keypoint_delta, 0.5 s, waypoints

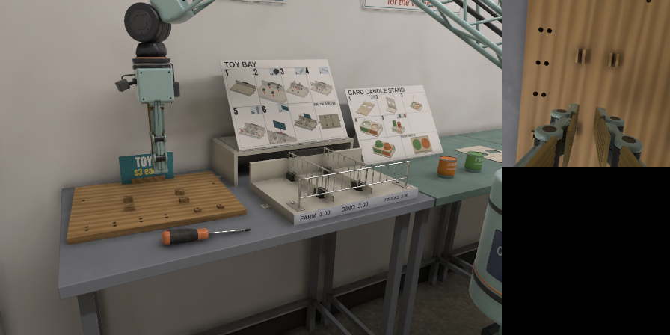R -238 285 909, 1 100 -1, -35 1 94, 22. Base. Camera 411, 0 31 95, 100 0 0

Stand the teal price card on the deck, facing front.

R421481658498501503497500503 B500500500
